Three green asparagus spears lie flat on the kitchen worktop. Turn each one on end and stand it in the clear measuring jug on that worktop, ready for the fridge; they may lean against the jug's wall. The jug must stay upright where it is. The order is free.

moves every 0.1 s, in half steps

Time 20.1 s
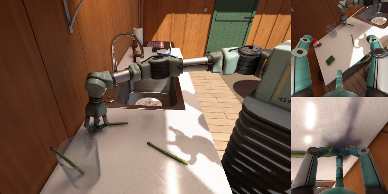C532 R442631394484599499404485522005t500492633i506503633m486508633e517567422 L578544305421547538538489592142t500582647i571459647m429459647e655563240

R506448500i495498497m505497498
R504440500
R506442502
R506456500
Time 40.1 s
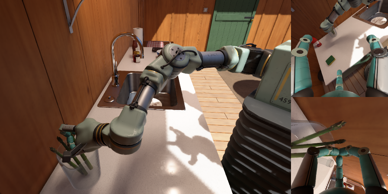C532 R439594344416539538494424565006t500491633i506503633m484509633e523545379 L579544305421547538538489592142t500582647i571459647m429459647e655562240

Rt500494500i505504499m501500500
Rt500491500i509507499m500501500
R502496502t500491500i510507500
hold
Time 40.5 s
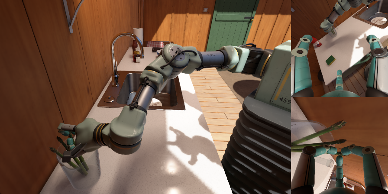C532 R439594344416539538494424565017t500483633i513508632m484509633e523545379 L579544305421547538538489592142t500582647i571459647m429459647e655562240

Rt500498500i503502500
hold
R504496502t500499500i501500500m498501500
R508490499
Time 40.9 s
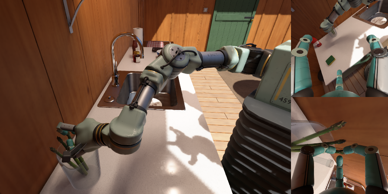C532 R439594344416539538494424565022t500481633i516510632m484510633e523545379 L579544305421547538538489592142t500582647i571459647m429459647e655562240

R516480497t500496500i503502500m496502500
R525464492t500494500i505503500m495502500
R537450487m496502500e506472496
R551432482
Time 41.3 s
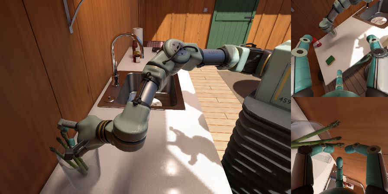C532 R442589342416539538494424565032t500475633i521512632m479512633e523540379 L579544305421547538538489592142t500582647i571459647m429459647e655562240

R562418477
R568408473
R570406473
R568408473
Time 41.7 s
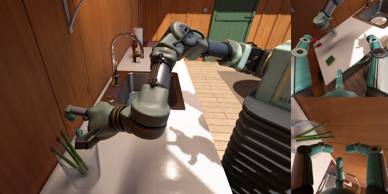C532 R454574337416539537494424565034t500475632i522513633m478512633e527527378 L579544305421547538538489592142t500582647i571459647m429459647e655562240

R564412475500502500500
R556424478
R545438482
R527462492
